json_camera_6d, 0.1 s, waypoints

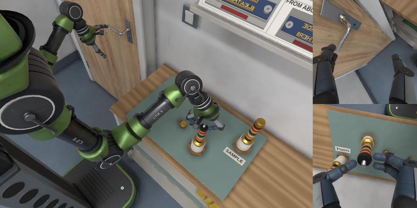R 184 90 845, 9 59 80, -87 -34 35, 33, tips 0 -26 129, 12 25 131, -12 25 130. L -269 -321 1108, 38 -3 92, -2 100 4, 126, tips 0 75 145, 12 -74 147, -12 -74 147. Base. Camera 1775, -2 -56 -83
{"right": {"position": [0.184, 0.090, 0.845], "rotation": [-0.481, 0.733, -0.481, -0.872, -0.342, 0.351], "gripper": 0.033, "thumb": [0.000, -0.026, 0.129], "index": [0.012, 0.025, 0.131], "middle": [-0.012, 0.025, 0.130]}, "left": {"position": [-0.269, -0.321, 1.108], "rotation": [0.924, 0.036, -0.381, -0.022, 0.999, 0.041], "gripper": 0.126, "thumb": [0.000, 0.075, 0.145], "index": [0.012, -0.074, 0.147], "middle": [-0.012, -0.074, 0.147]}, "base": [0.000, 0.000, 0.000]}

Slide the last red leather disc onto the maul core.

{"right": {"position": [0.185, 0.089, 0.843], "rotation": [-0.481, 0.733, -0.480, -0.872, -0.342, 0.350], "gripper": 0.035, "thumb": [0.000, -0.027, 0.130], "index": [0.012, 0.026, 0.131], "middle": [-0.012, 0.025, 0.130]}, "left": {"position": [-0.268, -0.321, 1.107], "rotation": [0.923, 0.034, -0.384, -0.023, 0.999, 0.033], "gripper": 0.126, "thumb": [0.000, 0.075, 0.145], "index": [0.012, -0.074, 0.147], "middle": [-0.012, -0.074, 0.147]}, "base": [0.001, 0.001, -0.001]}
